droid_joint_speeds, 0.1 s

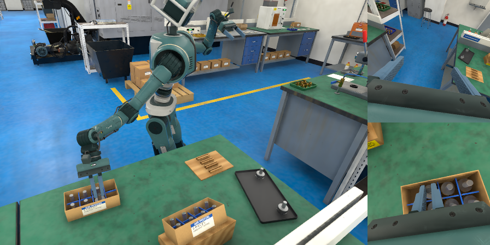R joints -39 16 104 78 -122 73 -42, -130 -735 67, 31 -52 -80, -85 -53 2, 13. L joints 61 57 -7 132 -91 88 22, 398 200 487, 68 -55 -48, -64 -76 -4, 110. Torso joints 485. Base. Camera 212 -1292 726, -7 86 -51, 99 10 4

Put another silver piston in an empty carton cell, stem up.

[0.02, -0.01, -0.03, -0.05, 0.00, -0.05, -0.04, 1.00, 0.00, 0.00, 0.00, 0.00, 0.00, 0.00, 0.00, 0.00, 0.000, 0.000, 0.000, 0.00]
